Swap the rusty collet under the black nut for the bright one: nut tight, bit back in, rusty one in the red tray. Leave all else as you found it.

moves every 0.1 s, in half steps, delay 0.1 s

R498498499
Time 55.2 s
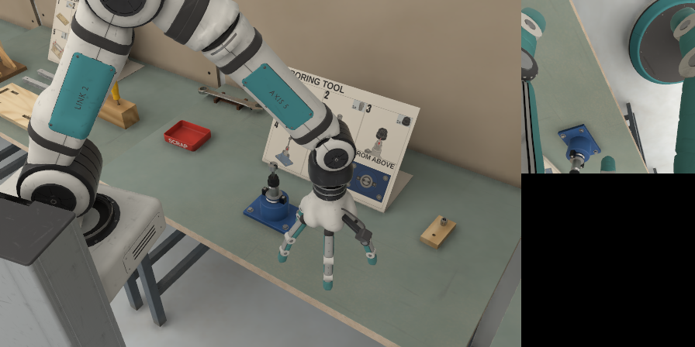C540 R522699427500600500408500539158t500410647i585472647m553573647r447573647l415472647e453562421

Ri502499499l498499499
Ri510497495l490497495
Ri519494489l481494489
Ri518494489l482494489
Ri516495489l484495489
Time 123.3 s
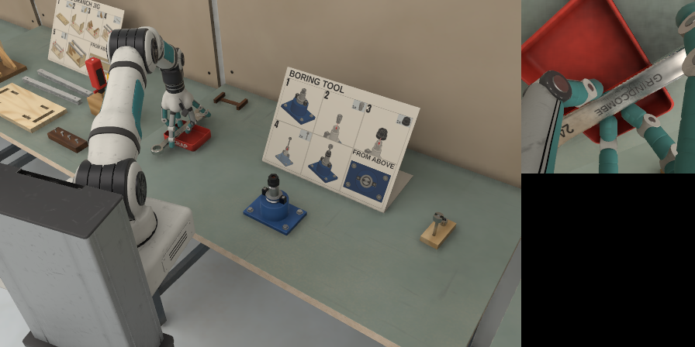C540 R423754614500600500416500554027t500478647i589471645m513517646r488517647l400467640e421640525

R501488498t500497500m502502500r498502500
R501476496t500493500i508497496m504505500r495506500l497499498
R502456494500502500500t500493500i515495491m504506500r495506500l493498494
R505440491500508500500i516495490l490497492
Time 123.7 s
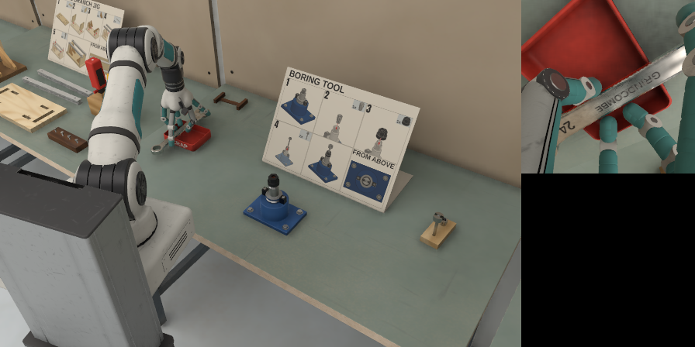C540 R423751613500600500416500554036t500473647i593470643m515521646r485521646l399467639e421636524

R517442478500528500500i514496490
R528456462500548500500i510497493l493498494
R537470450499566502500i507498494
R544478442499580502500l496499497
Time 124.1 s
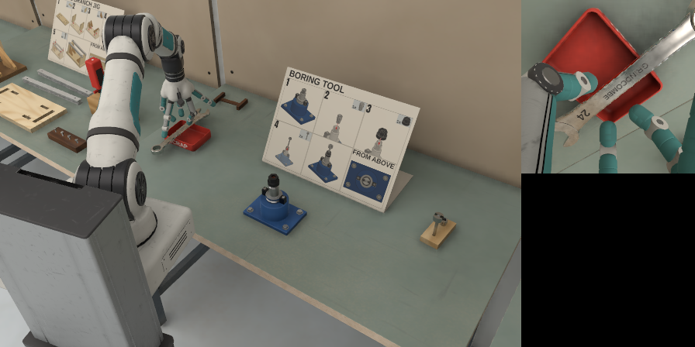C540 R427741608500600500433500574044t500470647i610465632m517524647r482524647l391464632e423625519

R547482437500584500500i502499498
R547482437500584500500
R545482438498584499500
R547482439498586499500
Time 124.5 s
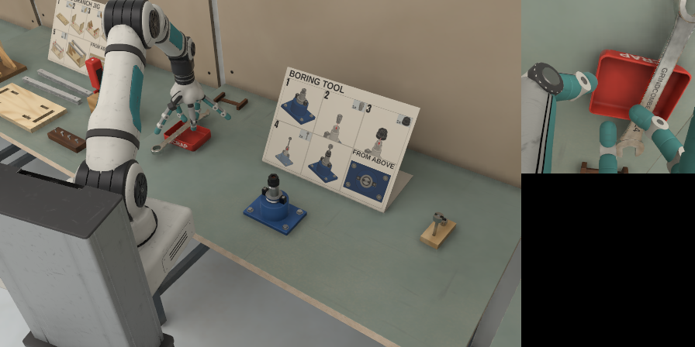C540 R437737596499600501488499599044t500470647i612463629m517524647r482524647l388464630e428615511

R547482437498586499500
R547482437500584500500
R546482436500584500500
R546482436500584500500
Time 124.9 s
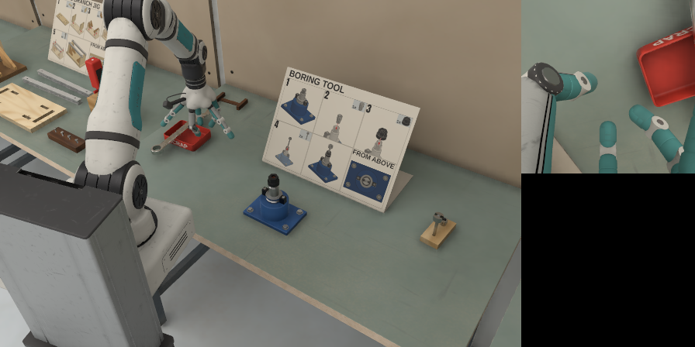C540 R446734584500600500542500591044t500470647i612463629m517524647r482524647l387464629e431608505

R547482439498584501500
R547482439498586501500
R547482439500586500500
R546482436501584498500
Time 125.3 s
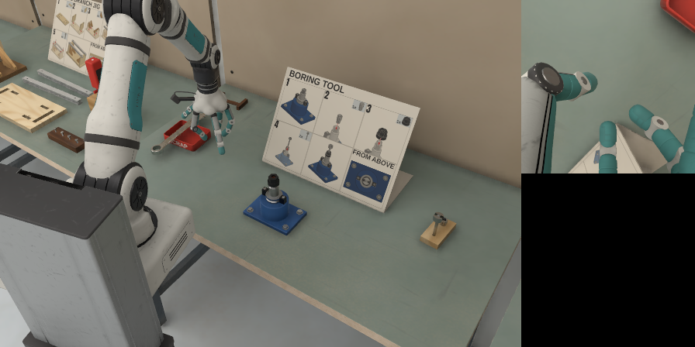C540 R455731571499600500588501548044t500470647i612463629m517524647r482524647l387464629e434602497

R546482436498584499500
R547482437498584499500
R547482439500584500500
R545482438500584500500
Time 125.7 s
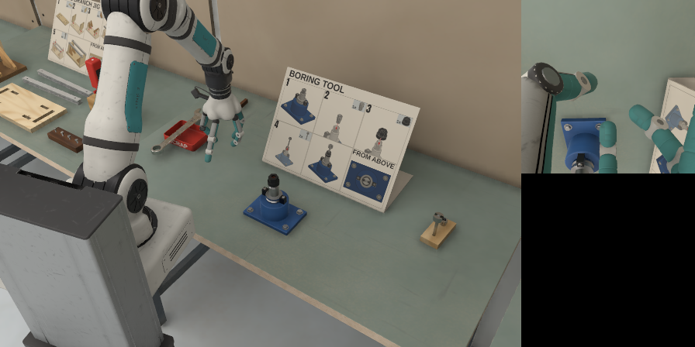C540 R465727558500600500599500488044t500470647i612463629m517524647r482524647l387464629e437596488

R545482438498586499500
R547484437498586499500
R547484437500584500500
R545482438500584500500
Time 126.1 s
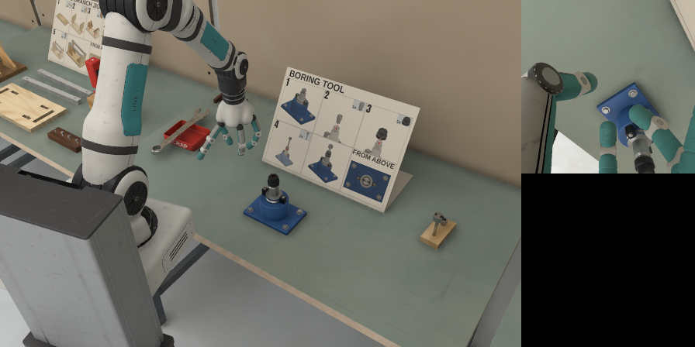C540 R476724544500600500567500426044t500470647i612463629m517524647r482524647l387464629e440591478

R545482438498584499500
R545484438498584499500
R545484438498584499500
R545484438500584500500
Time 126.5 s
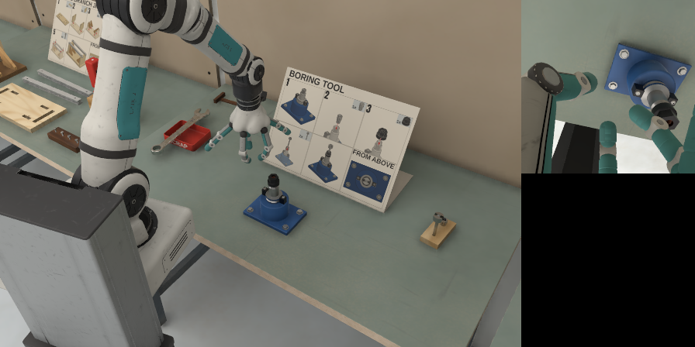C540 R486720531500600500510500401044t500470647i612463629m517524647r482524647l387464629e441588470

R544482440500582500500
R541488443498578499500
R534506456498562499500
R522528467498542499500
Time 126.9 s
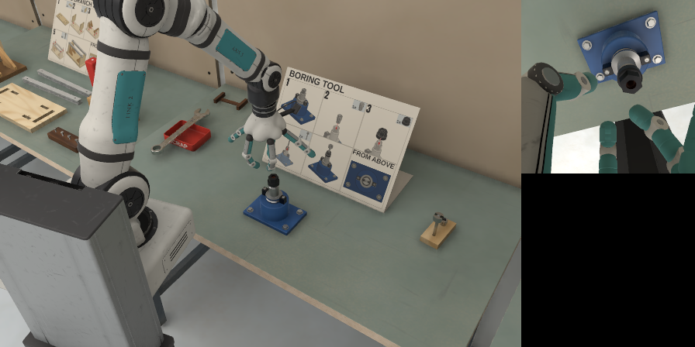C540 R495718519500600500453500412044t500470647i612463629m517524647r482524647l387464629e442587465

R511546482498520499500
R504552495500506500500
R499544498
R499530498501500498500
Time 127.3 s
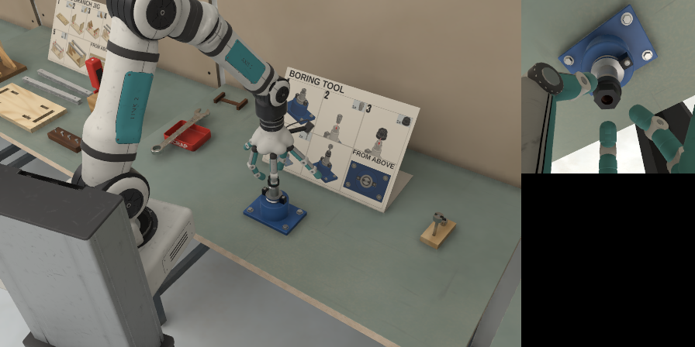C540 R497728516499600500441499419044t500470647i612463629m517524647r482524647l387464629e448590469

R499516498
R499510498
hold
hold
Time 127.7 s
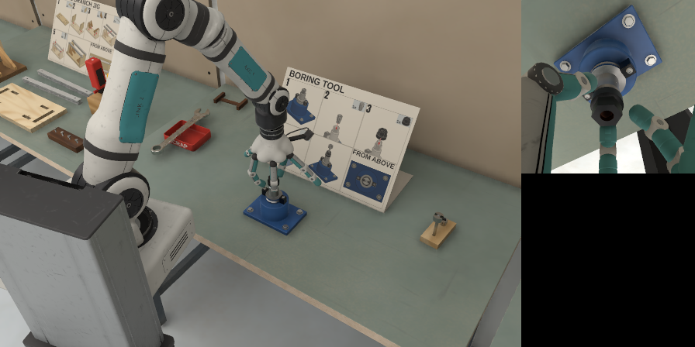C540 R497731516500600500441500419044t500470647i612463629m517524647r482524647l387464629e449591470

hold
Rt500504500m498497500r502497500
R500498500t500507500m496494500r504494500
Rt500510500m494492500r506492500
Rt500505500m497496500r503496500
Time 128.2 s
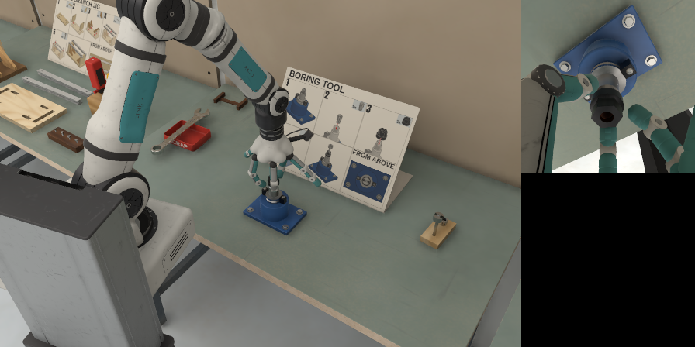C540 R497731516500600500442500419035t500475647i612463629m515521647r485521647l387464629e449591471

Rt500505500m497496500r504495500
Rt500503498m498498498r502497498
R499498498500492500500t500507496i496501504m496495497r504494496l504501504
R501498498500482500500t500511494i494502505m494492495r506492494l506502505
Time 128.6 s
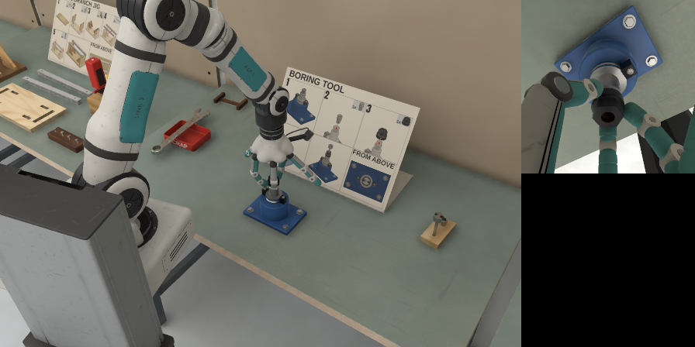C540 R497731516500600500442500419029t500478647i612463629m513518647r486518647l387464629e449591471

R501498498500462500500t500511494i494502505l506502505
R501498498500442500500i494502505r507492496l506502505
R499496498500420500500i494502505l506502505
R499496498500404500500i494502505m496492496r508492495l506502505
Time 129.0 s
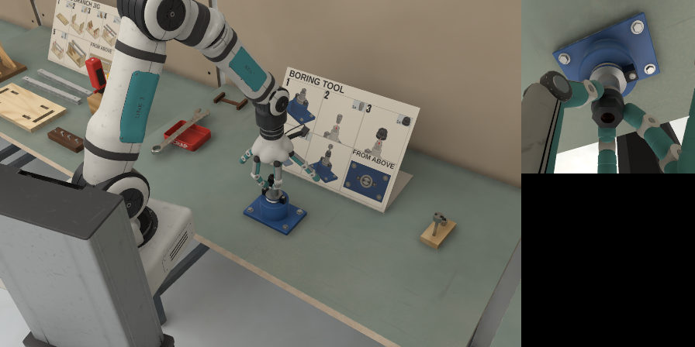C540 R497731516500600500472500404027t500479646i606465635m512518646r486517647l394466635e449591471

R499498498502396501500i494502504l506502504
R501498498502394501500i495502503r508493495l505502504
R501496498500394500500
R501496498500394500500t500511495i495502503l504501502
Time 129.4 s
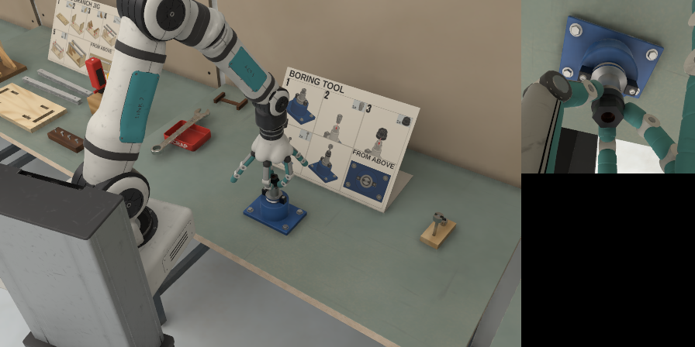C540 R497731516500600500546500411027t500479646i598468641m512517646r486517647l401468640e449591471

R501498498500394500500i494502503l500500499
R501496498502394501500
R501496498502396501500
R501498498500396500500i496501502
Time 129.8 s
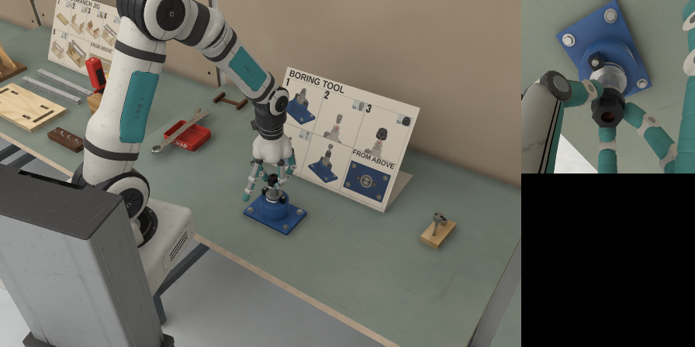C540 R497731516500600500595501469027t500479647i592470644m512517646r487517647l405469643e449591471

R501498498500394500500
R501496498500394500500
R501496498500394500500
R501498498502394501500
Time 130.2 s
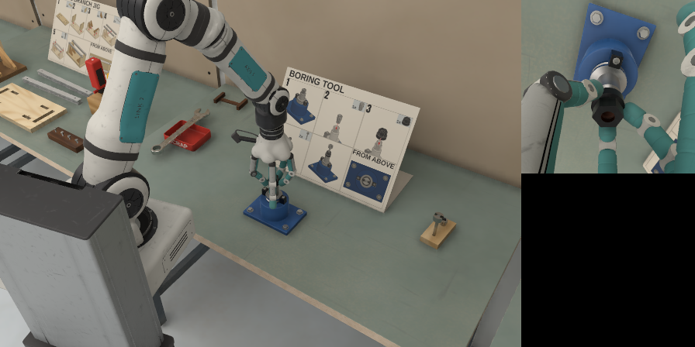C540 R497731516500600500593501536027t500479647i590471645m513517646r487517646l405470643e449591471

R501498498502396501500
R501496498501396498500
R501496498501394498500
R501498498500394500500
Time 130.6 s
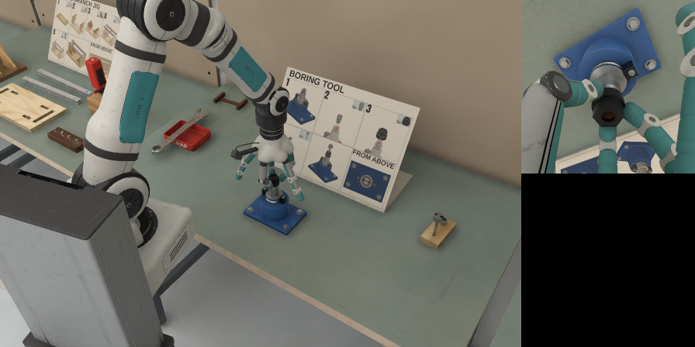C540 R497731516500600500533500595027t500479647i589471645m513517646r487517646l405470643e449591470

R501498498500394500500
R501496498500394500500
R501496498500394500500
R501498498500396500500
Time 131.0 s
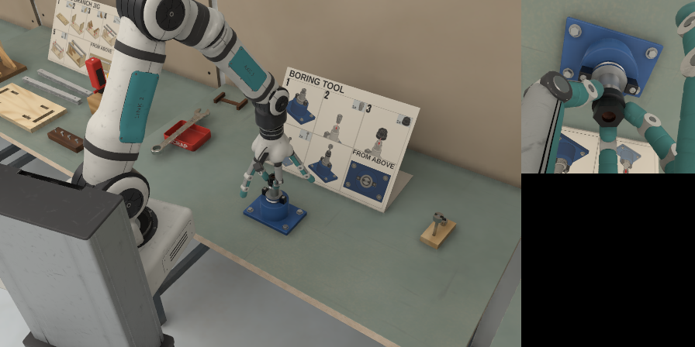C540 R497731516500600500456500590027t500479646i589471645m513517647r487518646l405470643e449591471

R501498498502396501500
R499496498502394501500m493492496
R499496498500394500500
R499498498500394500500
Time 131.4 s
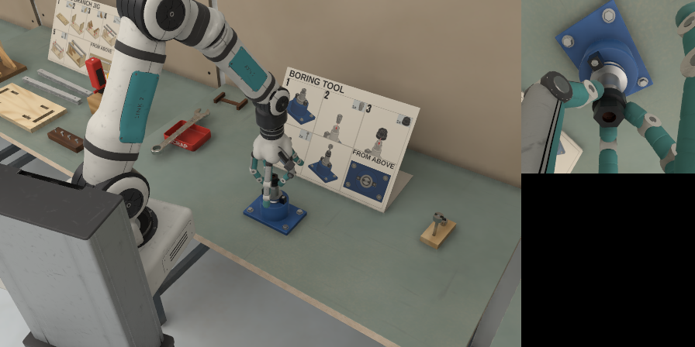C540 R497731516500600500406500534027t500479646i589471645m513518647r487518647l405470643e449591471

R501498498500394500500
R501498498502404501500
R499498498502422501500
R499498498501448498500
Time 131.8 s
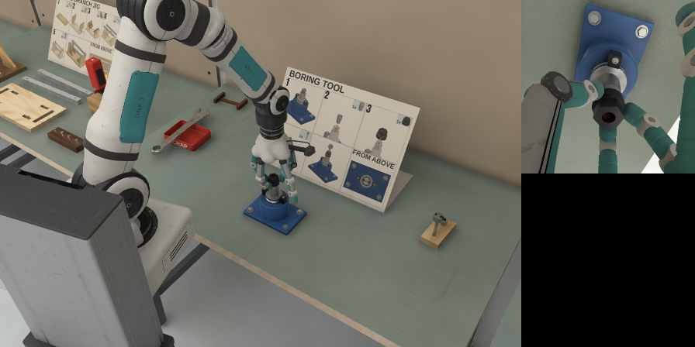C540 R497731516499600500405499469027t500480646i589471645m513518647r487518647l405470643e449591471

R499498498501476498500
R499498498500494500500
hold
hold
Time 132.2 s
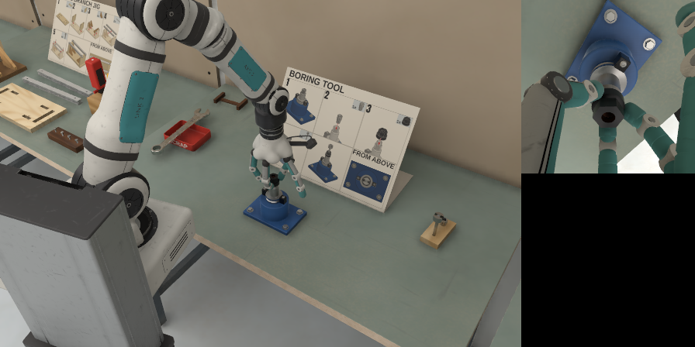C540 R497731516500600500415500448027t500479646i589471645m512518647r487518647l405470643e449591471

R501498498500504500500t500506497m497495497r504496497l497499498
R501498498500506500500t500501500m500499500r500499500l499500500
R499498498500514500500t500499500m500501500r500501500
R499498498500526500500m500501500
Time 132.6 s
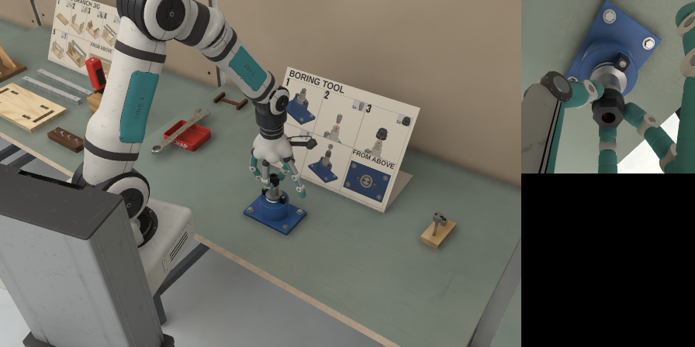C540 R497731516500600500413500450029t500479647i589471645m513518647r486519647l405470644e449591471

R499498498500558500500t500499500m500501500r500501500
R501498498500590500500r499501500l501500500
R501498498500604500500t500495499i504499498m503504499r497503499l497499498
R499498498500608500500i513496492r497504499l489496493
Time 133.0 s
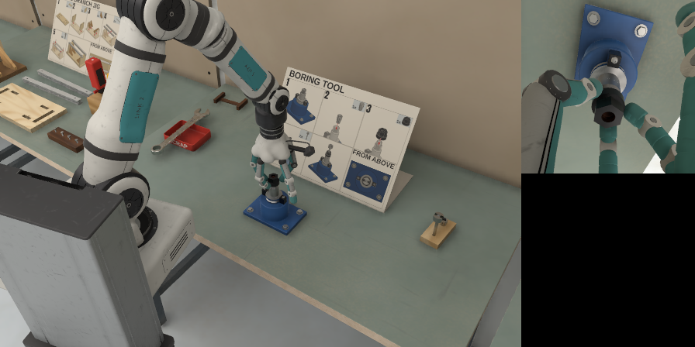C540 R497731516500600500401500488031t500477647i589471645m514519647r486520647l405470643e449591471

R499498498500608500500t500496500i516495490r498503500l486495490
R499498498500608500500m501501500l488496491
R501498498500608500500i510497492l492497493
R501498498500608500500i508497493l496499496
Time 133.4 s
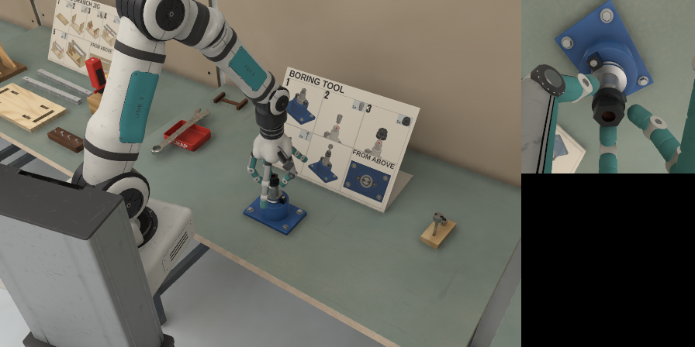C540 R497731516499600500429500570040t500472647i604466636m516523646r483523647l393465634e449591470

R501498498500608500500i507498495l496499496
R499498498500608500500i503499498
R499498498500608500500i502499498l494498494
R501498498500608500500
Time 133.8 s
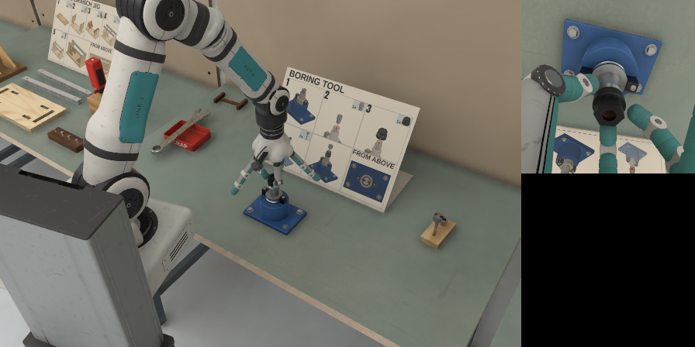C540 R497731516500600500490500600040t500472647i612464630m516523647r483523647l392465634e449591470

R501498498500608500500
R501498498500608500500l496499496
R499498498500608500500l496499496
R498498499500608500500
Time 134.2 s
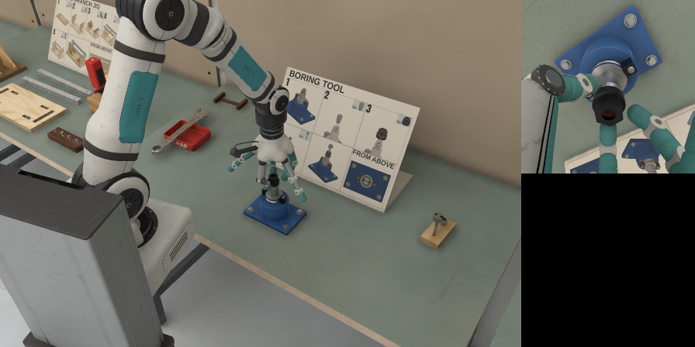C540 R498731516500600500565500576040t500472647i612463629m516523647r483523647l390465632e449591470

R498498499500608500500
R501498498500608500500
R501498498500608500500
R499498498500608500500l496498496
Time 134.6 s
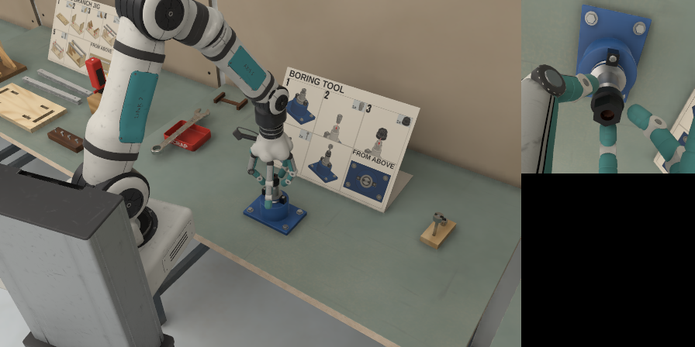C540 R497731516500600500600500507040t500472647i612463629m516523647r483523647l390465632e449591470

R499498498500608500500
R499498498500608500500
R501498498500608500500l499500499
R499498498500608500500
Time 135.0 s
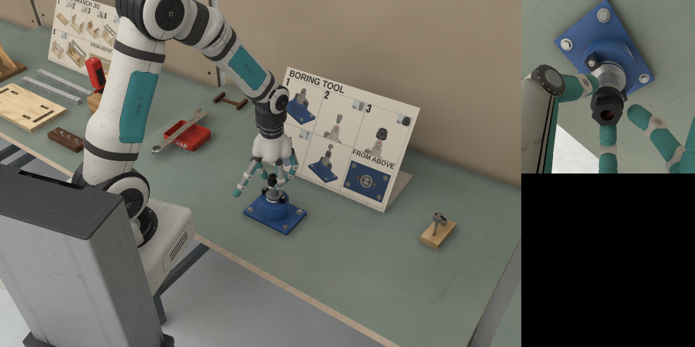C540 R497731516500600500574500433040t500472647i612463629m516523647r483523647l387463629e449591470

R499498498500608500500
R499498498500608500500l498499498
R501498498501608498500
R501498498501596498500l498499498
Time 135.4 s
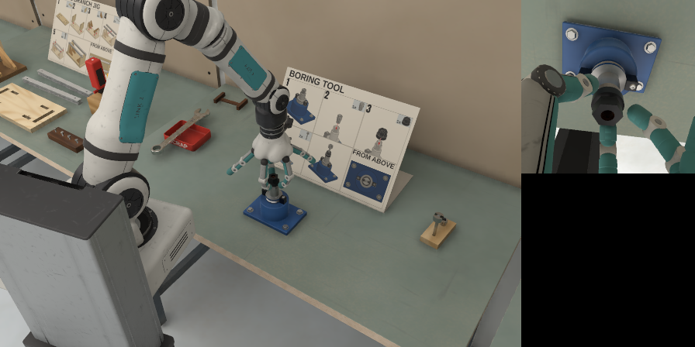C540 R497730516499600500494500400040t500472647i612463629m516523647r483523647l388464630e449591470

R499498498500578500500
R499498498500554500500
R501500498500532500500
R499500498500516500500
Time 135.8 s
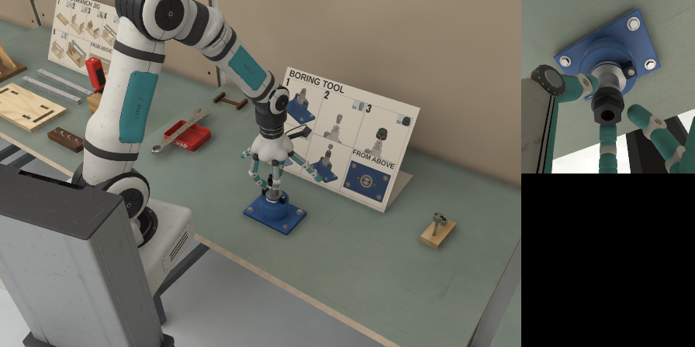C540 R497730516500600500446500416040t500472647i612463629m516523647r483523647l387463629e449591470

R499498498
hold
hold
R501500498t500501500r501499500
R501502498t500504500m498497500r503496500
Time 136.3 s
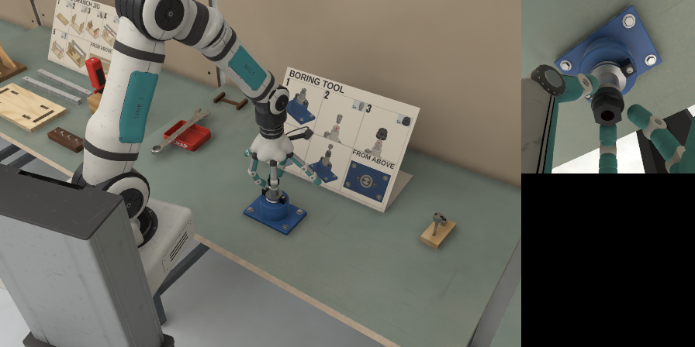C540 R497730516500600500442500419040t500472647i612463629m516523647r483523647l387463629e449591470

Rt500505500m497496500
Rt500505500m497496500r503496500
R499498498500492500500t500505500m497496500r503495500
R499498498500482500500t500504500m497496500r503495500
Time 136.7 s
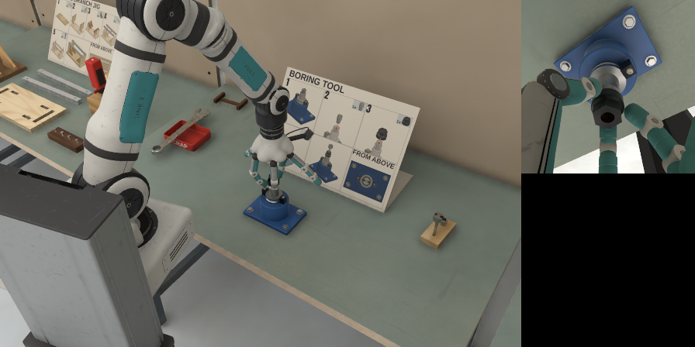C540 R498731516500600500443500418031t500477647i612463629m514519647r486519647l387463629e449591470

R499500498500462500500t500502499m499499499r502498499
R499500498500442500500t500506496i499501502m498496497r504496496l502501502
R501500498502420501500t500511494i496502504m496493496r507493495l505502505
R501498498502404501500t500512494i494502505m496493496r507493495l507502506
